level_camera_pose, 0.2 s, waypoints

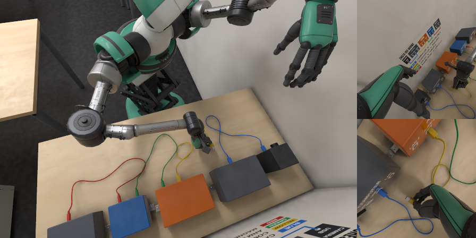R 191 704 237, 81 54 23, -47 83 -31, 2, tips 20 57 119, 22 76 128, 4 72 127, -9 33 68, -20 34 62. L 290 298 308, -2 100 -8, 6 8 100, 96, tips 15 12 123, 21 -106 124, 4 -106 125, -13 -107 122, -28 -104 102. Base. Camera 1516, 5 90 44, 100 -6 0
R548676309581554523453583469002t500500500i500500500m500500500r500500500l500500500 L572574327498600492506508600096t500500500i500500500m500500500r500500500l500500500 B500500500

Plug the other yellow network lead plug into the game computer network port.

R546679306587547515457588478000t501517488i499481497m500493498r500500499l501500500 L572574327499600492506508600096
